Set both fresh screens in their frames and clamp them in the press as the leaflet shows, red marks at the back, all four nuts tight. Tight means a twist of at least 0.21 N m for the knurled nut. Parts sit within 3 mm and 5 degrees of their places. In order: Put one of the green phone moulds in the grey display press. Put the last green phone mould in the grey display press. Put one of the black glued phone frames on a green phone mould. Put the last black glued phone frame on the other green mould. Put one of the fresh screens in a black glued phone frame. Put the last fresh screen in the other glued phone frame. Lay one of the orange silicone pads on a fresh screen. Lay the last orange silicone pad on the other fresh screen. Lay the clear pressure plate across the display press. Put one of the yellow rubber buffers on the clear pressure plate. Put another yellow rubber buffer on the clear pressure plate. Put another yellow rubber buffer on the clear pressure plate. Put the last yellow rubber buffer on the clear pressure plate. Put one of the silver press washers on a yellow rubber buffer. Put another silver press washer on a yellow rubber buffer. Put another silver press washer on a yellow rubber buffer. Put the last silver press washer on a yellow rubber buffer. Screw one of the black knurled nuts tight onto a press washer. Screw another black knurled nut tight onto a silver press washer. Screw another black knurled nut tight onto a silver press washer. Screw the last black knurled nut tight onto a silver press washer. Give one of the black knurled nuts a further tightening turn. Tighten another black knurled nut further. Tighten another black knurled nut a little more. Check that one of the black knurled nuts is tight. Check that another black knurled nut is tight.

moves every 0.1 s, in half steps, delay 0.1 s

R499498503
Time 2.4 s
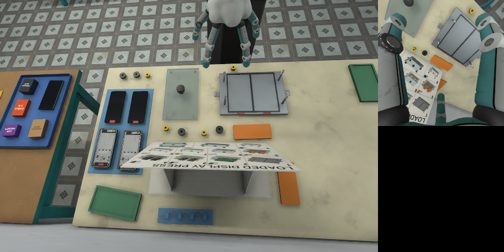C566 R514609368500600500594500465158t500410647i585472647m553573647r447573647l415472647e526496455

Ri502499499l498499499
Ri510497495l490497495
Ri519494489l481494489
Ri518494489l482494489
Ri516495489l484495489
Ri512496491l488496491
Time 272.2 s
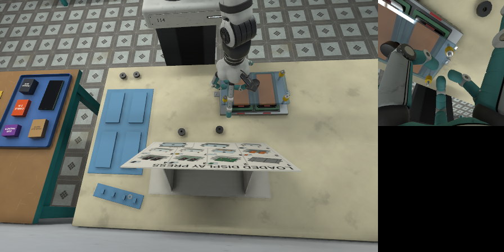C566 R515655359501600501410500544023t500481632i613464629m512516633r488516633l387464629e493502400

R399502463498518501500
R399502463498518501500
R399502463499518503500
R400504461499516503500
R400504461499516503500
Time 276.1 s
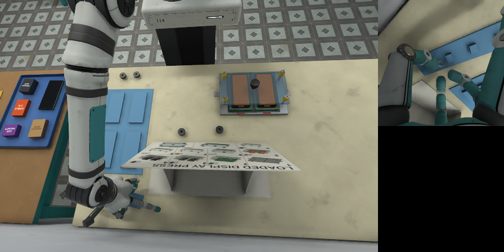C566 R430678269500600500504500600023t500481632i613464629m512516633r488516633l387464629e453558351

R502520504
R502520504
R499512503
R499508503
R499506503
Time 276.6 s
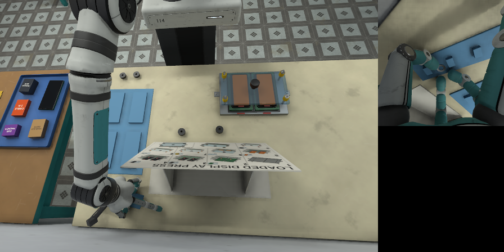C566 R430683270501600500504500600023t500481632i613464629m512516633r488516633l387464629e452561350

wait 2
Rt500501500m499499500r501499500
Rt500505500m497496500r503496500
hold
Rt500504500m497496500r503496500
Rt500504500m497496500r503496500
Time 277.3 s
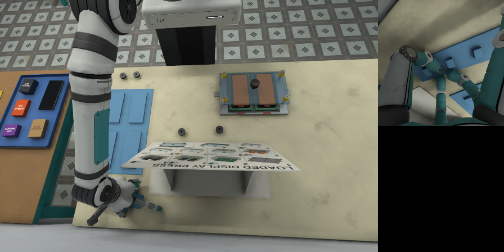C566 R430683270500600500504500600016t500485632i613464629m510513632r491513633l387464629e452561350

Rt500504500m497496500r503496500
Rt500501499m499499499r501499499l501500501
Rt500503498i496501504m498498498r502497498l505501504
Rt500503497i494502505l506501505
Ri494502505l506502505
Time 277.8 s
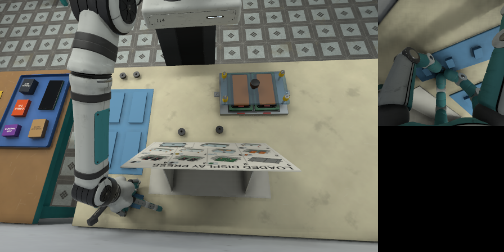C566 R430683270500600500504500600010t500487632i611464630m508510632r492511632l390464631e452562350

Ri494502505l506502505
R501498502i494502505l506502505
R499490503i494502505l506502505
R497482504i494502504l506502504
R496470509498498501500
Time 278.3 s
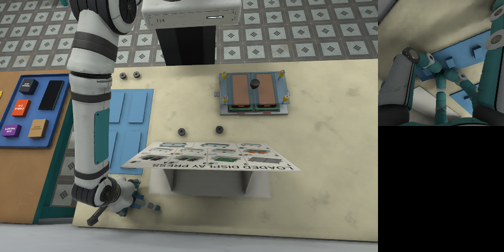C566 R430682270500600500504500600010t500487632i602467638m508510632r492511633l398467638e452560351

R493464517
R486460528500496500500t500503498i496501502l504501502
R480460538500494500500i495501503l505502503
R473460551500492500500
R465462562500488500500
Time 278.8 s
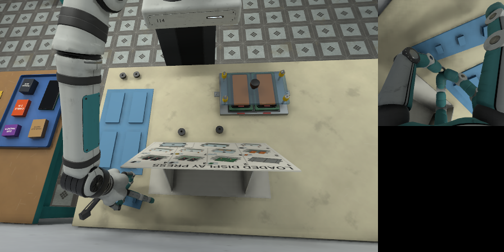C566 R426673277500600499500501600010t500487632i596469642m508510632r492511633l405469642e451547356

R459466572500486500500
R455470581500486500500
R451470587500484500500
R454468588502482499500
R475468590503480501500
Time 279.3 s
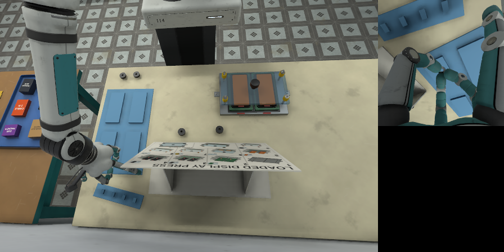C566 R414664297500600498486502599010t500487632i594469643m508510632r492511633l406470643e445531368

R504468588503478501500
R543474577504478498500
R575482560502482499500
R592488549503484501500
R597490541503486501500
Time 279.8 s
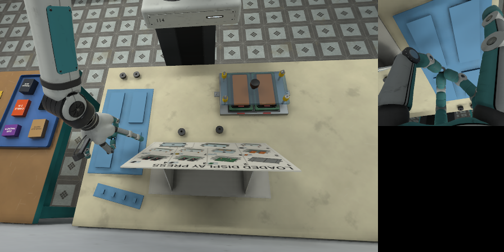C566 R426657319500600500466500594010t500487632i594469643m508510632r492511633l406470643e452516379

R599494538500488500500
R598494536499488498500
R598494534499486498500
R598494531500486500500
R600496531502486499500
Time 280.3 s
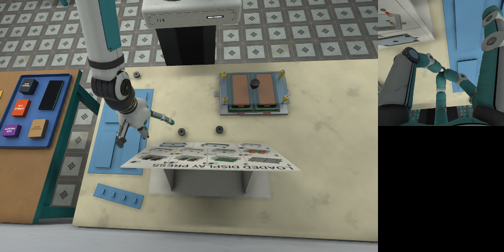C566 R450656327500600499455500589010t500487632i594469643m508510632r492511633l406470643e465509384

R600496531502484499500
R598496531499484498500
R597496530499484498500
R599498529501484497500
R600498526501482497500
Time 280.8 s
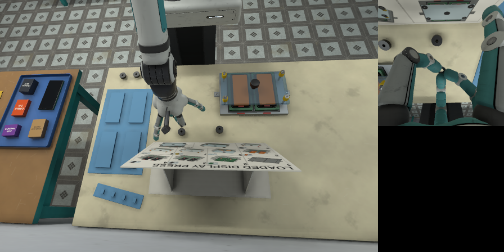C566 R481655336499600500441500581010t500487632i594469643m508510632r492511633l406470643e478505389

R599498524501482497500
R599498524501482497500
R596498523501484497500
R588500521499486498500
R572500516500488500500i499501500r502497496
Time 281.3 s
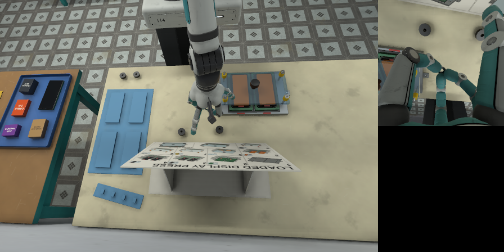C566 R505655341500600500430500572010t500487632i594469643m508511632r492511633l406470643e490505391

R552498513502490499500
R526498506
hold
R498498501
R498498501499500498500
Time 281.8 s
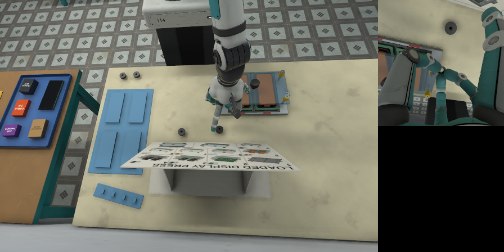C566 R515656343500600500426499567010t500487632i593470643m508510632r492511632l406470643e494506392

Rr502497498
hold
B499500500
B492500500
B478500500
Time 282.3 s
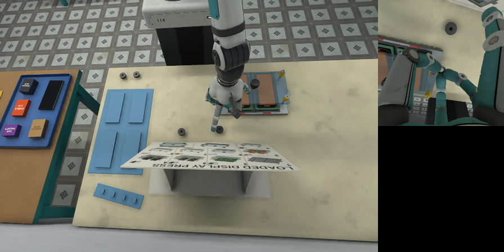C566 R515656344500600500426500567010t500487632i593470643m508510632r492511632l406470643e494506393

B463500500
B452500500
B445500500
Rm498497498r501497499 B443501500
B446501499
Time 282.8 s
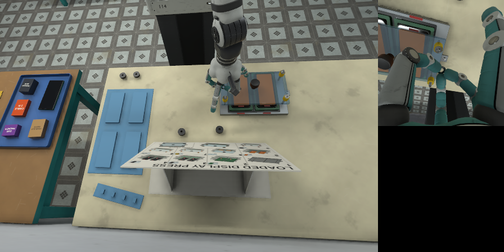C566 R515655371500600500426500567010t500487632i593470643m508510632r492511632l406470643e494505419

R499500498 B454500499
B466500500
B481500501
hold
hold
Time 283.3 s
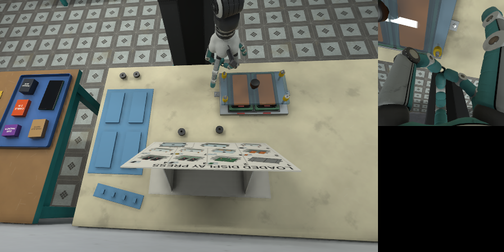C566 R516655387500600500426500567010t500487632i593470643m508510633r492510632l406470643e495506434

hold
hold
hold
Rr502499499
hold
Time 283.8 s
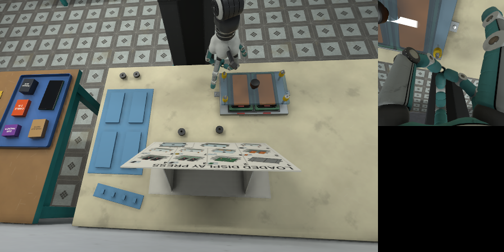C566 R516655386500600500426500567010t500487632i593470643m508510633r492510632l406470643e495506434

hold
R504514500
R509528500t500502499i502499499m499498498r501500499l499499499
R509528500i504499498l497499498
R506518499i505498498l496498497
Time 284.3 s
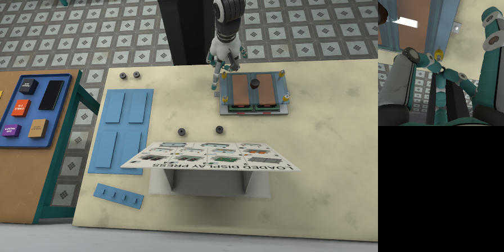C566 R517660385500600500426500567010t500487632i594470643m508510633r493510632l406470643e497508430

R502508499i504499498l496499498
hold
hold
Rt500502498i501499499l499500499
R499500503
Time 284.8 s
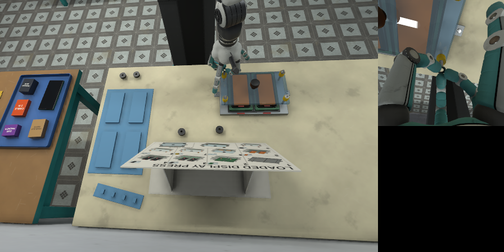C566 R518662385500600500426500567010t500487633i598468640m508510632r493511632l402468640e498509429

R499506503
R499512503
R499512503
R499510503t500502499i501500499r500500501l499499500
R497510504i502500499l499499499
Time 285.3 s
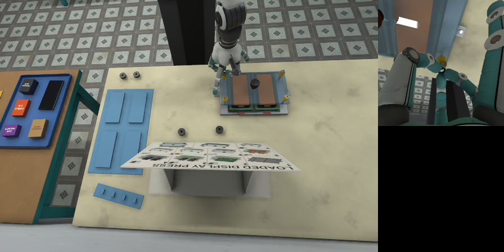C566 R518665385500600500426500567010t500488632i599467640m508511633r493511632l400468639e499511427

R497510504l499499499
R496508502m498498498r501498498l499500499
R499510503
R499510503
hold
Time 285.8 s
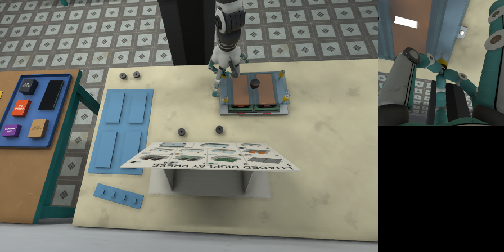C566 R518667385500600500426500567010t500488632i601467639m508510632r493511632l399467638e500513425

R498500501i499500500l501500501
Rt500503498i498500501
Rl502500501
Rl502501501
Rt500502498i499501501m498499499r501499499
Rt500493506i497501502m503506507r496505506l502501502
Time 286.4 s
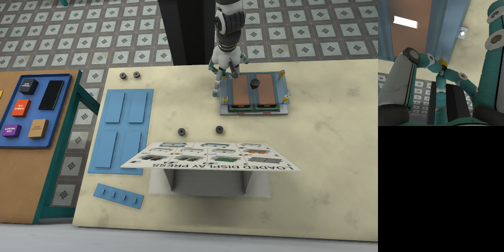C566 R518668385500600500426500567010t500488632i599467640m508510632r492511632l401468640e500513425

Rt500475515i493502504m516524518r483523517l506502504
Rt500449519i490503506m534548518r465548518l510503506
Rt500440510i489504505m538551513r462551513l511504505
Rt500454502m530541499r470541499
Rt500466496m517523494r483523494
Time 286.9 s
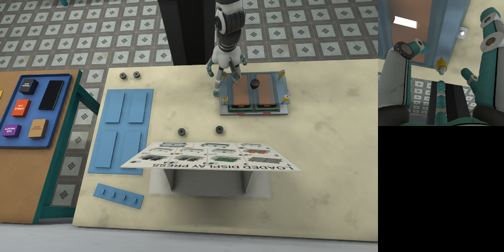C566 R518667385501600500426501567120t500435651i588471646m540556652r459556652l412472646e500513425

Rt500483496m509512496
Rt500489496
R497494504t500501498i498501500m500500499r500500499l503500500
R497480504t500508500i495502501m497495500r503496500l506502501
R497464499500498500500t500512500i492503500m495493500r505494500l509502500
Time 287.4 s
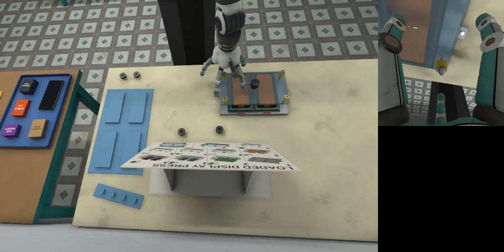C566 R518666385500600500426500567157t500414647i583473647m551570647r449570647l417473647e499512426

R496454488500490500500t500511500i490503500m494492500r506492500l510503500
R495452473500480500500t500508500i490503500m494492500r506492500l510503500
R494460460500470500500t500506500i490503500m494491500r506491500l510503500
R492472452500464500500t500504500i490503500m494491500r506491500l510503500
R491482448500462500500t500504500i490503500m494491500r506491500l511504500
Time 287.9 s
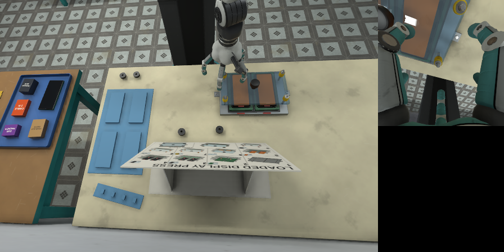C566 R518656378500600500415500553130t500427647i569478647m543558647r457559647l431477647e496508430

R492486450500462500500t500506500i490503500m494491500r506491500l511504500
R490488451500462500500t500507500i489503500m493491500r507491500l511504500
R490490451500462500500t500508500i489503500m493491500r507491500l511504500
R492494450500464500500t500508500i489504500m493491500r507491500l511504500
R492496450500464500500t500508500i489504500m493491500r507491500l511504500
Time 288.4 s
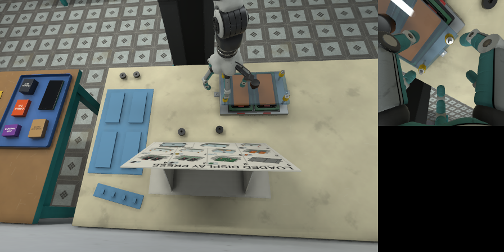C566 R515653364500600501402500519101t500437647i554482647m533545647r467546647l447483647e494512424

R492498450497462499500t500508500i489504500m493491500r507491500l511503500
R492498450497462499500t500509500i489504500m493490500r507490500l512503500
R490500451500462500500t500510500i489504500m493490500r507490500l512504500
R492502450500462500500t500511500i489504500m493491500r507490500l510503500
R492504452500462500500t500511500i494502500m496495500r503495500l505502500
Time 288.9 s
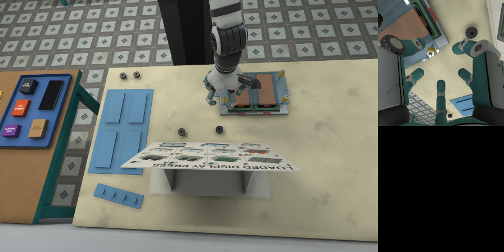C566 R514654348500600501402500480066t500452647i537488647m522530647r478531647l465489647e494518417

R492506452498464501500t500511500i495501500m497497500r503496500l504501500
R492510450497464499500t500511500
R492514450499462498500t500502499i494502498m497496498r504495498l505502498
R490526451500462500500t500504498i491503497m495492497r505493497l508503497
R490540456500466500500t500503500i500500499m501500500r500501500l499500500
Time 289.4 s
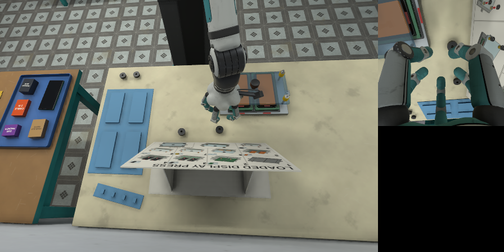C566 R512657335500600501414500449050t500463646i530490646m518526646r482525646l470490646e494527408

R495556473500480500500t500504500i498501500m499498500r501499500l502500500
R498564492497494499500t500505499i497501499m498497499r502497499l504501499
R499556503t500500501i503499501m502503501r498502501l497499501
R497538504t500499501
R499518503
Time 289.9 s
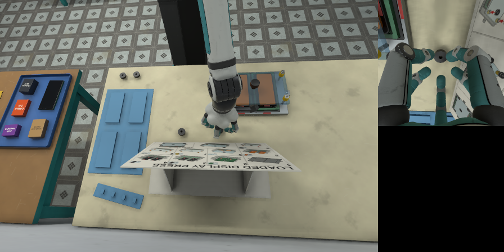C566 R511673330500600500421500439047t500467647i529491646m518525646r482525646l471490646e495538401

R499504503500500500500
R499498503
hold
R496500502
R496508502
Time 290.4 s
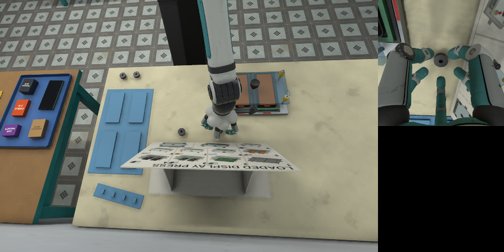C566 R511674330500600501421500439050t500467647i531490646m520527647r481526647l469490647e495538400

R497516504
R499520503
R499520503
R498516501
R498510501
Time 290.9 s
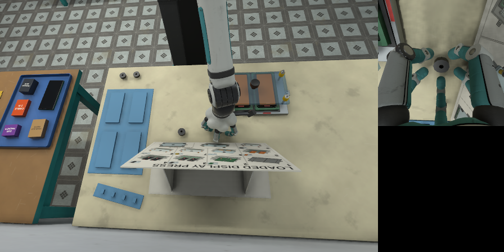C566 R511679331500600501421500439050t500467647i531490646m520527647r481526647l469490647e495542399

hold
R497500504
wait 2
Rt500502500i499500500m499498500r501498500l502501500
Rt500506500i496501500m496495500r503495500l505502500
Rt500509500i492502500m494493500r505493500l508503500
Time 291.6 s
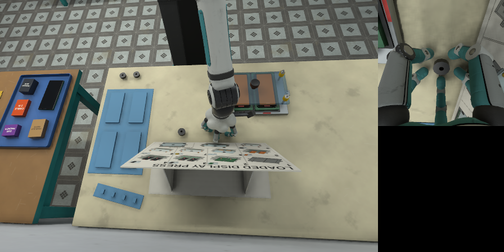C566 R511680331500600500421500439048t500468647i531490646m519526647r481526647l469490647e495542398

Rt500511500i490503500m493491500r507491500l510503500
Rt500511500i489504500m493491500r507491500l511503500
Rt500506499i493502500m496495499r504495499l505502499
Rt500502500i495502500m497495499r503496499l506502500
Rt500505497i495502497m496494496r504494496l505502497
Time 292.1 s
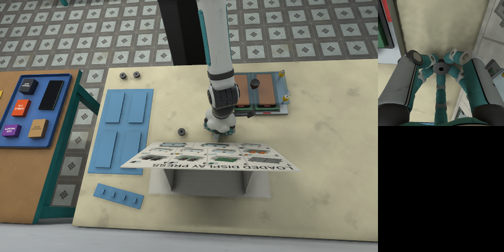C566 R511680331500600500421500439026t500480647i521493647m512517648r488517648l480494647e495542398

Rt500509495i490503493m493489493r508490493l511503494
Rt500512493i485505490m490486490r511486490l515505490
Rm490487491r510487491
Ri486505493l514504493
Rt500511495i486504493
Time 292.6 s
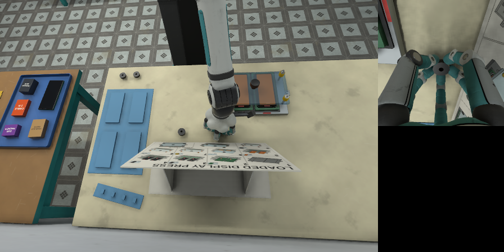C566 R511680331500600501421500439023t500481646i520494646m512516646r488515646l481494646e495542398

Rr510488492l514503493
hold
R498496501
R498484501
R499470503500498500500
